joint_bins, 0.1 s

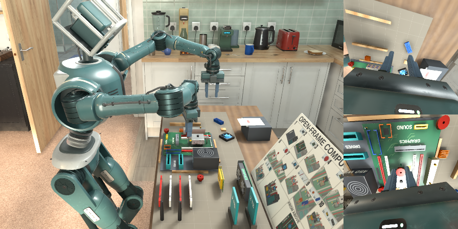R joints 98 13 -102 93 -82 79 -112, 429 7 90, -1 0 -100, -19 98 0, 23. L joints 116 37 -122 75 -66 80 121, 554 268 167, 1 0 -100, 100 0 1, 38. Torso joints 396. Base. Camera 376 -1080 683, -2 91 -42, 100 2 0

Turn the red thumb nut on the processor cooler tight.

130 127 126 129 128 126 169 43 128 128 128 128 128 128 128 87 128 128 128 128
